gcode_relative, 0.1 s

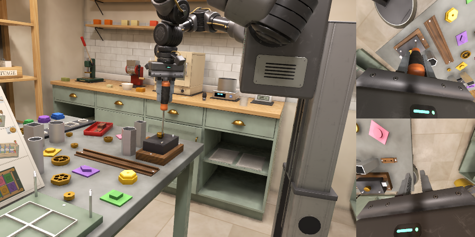R 471 -329 183, 0 0 -100, 0 -100 0, 24. L 377 -10 232, 0 -1 -100, 86 50 0, 29. Base. Camera 149 869 388, 19 -95 -24, -97 -21 7

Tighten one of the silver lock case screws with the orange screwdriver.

T2 G91 G1 X0.1 Y0.1 Z-2.7 A0.2 B0.0 C0.0 S0.2
